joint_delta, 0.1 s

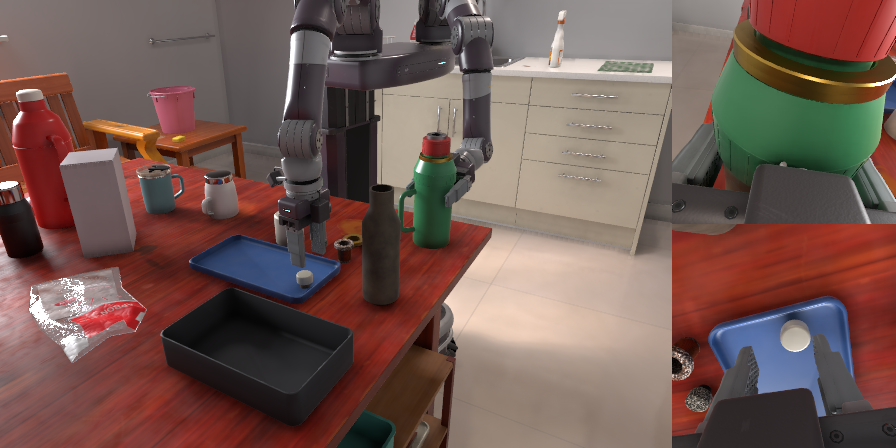R joints 62 68 24 58 1 31 -68, 285 -603 815, 0 2 -100, 10 -99 -2, 51. L joints -43 85 23 59 -48 -68 10, 360 -299 862, 3 -98 -22, -100 -4 0, 86. Torso joints 811. Base. Camera 894 -1173 1252, -62 66 -41, 74 67 -3

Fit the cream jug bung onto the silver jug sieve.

R506530488471494503485500 L500502499498498500503487
